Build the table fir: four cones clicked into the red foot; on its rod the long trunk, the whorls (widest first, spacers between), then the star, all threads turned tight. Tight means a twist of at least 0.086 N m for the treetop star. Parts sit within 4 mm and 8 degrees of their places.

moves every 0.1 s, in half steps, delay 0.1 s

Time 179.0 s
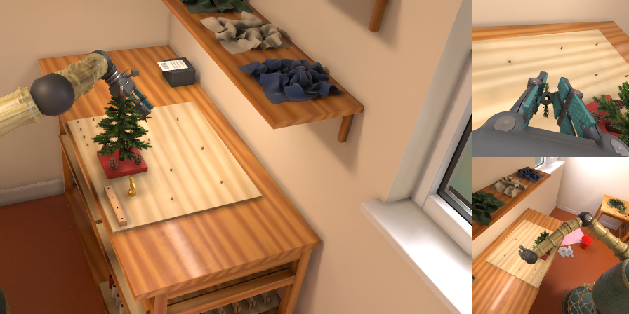C537 R452780681570570491486501401023e406707572

R465396455499506502500e485434457
R465396458499506502500e480436459
R466394460500506500500e478440459
R466392460500506500500e476440460
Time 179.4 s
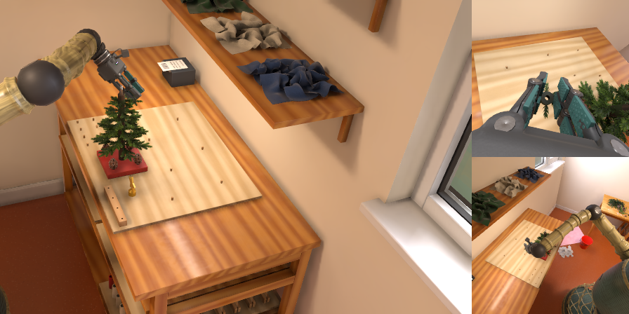C537 R444758671570571488483501401023e403693562

R466392460499506502500e473442461
R469394457497506500500e473446458
R472400446498506499500e474448451
R477406435500506500500e476450439
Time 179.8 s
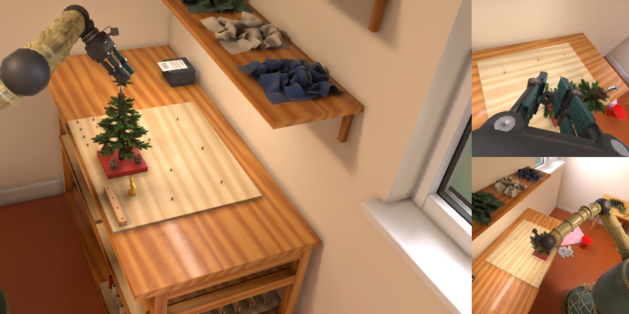C537 R437735662570570486480500402023e398680552

R486422422499506502500e481460428
R494440412499508502500e488470423
R500468428e493484435
R501490450500504500500e499494456
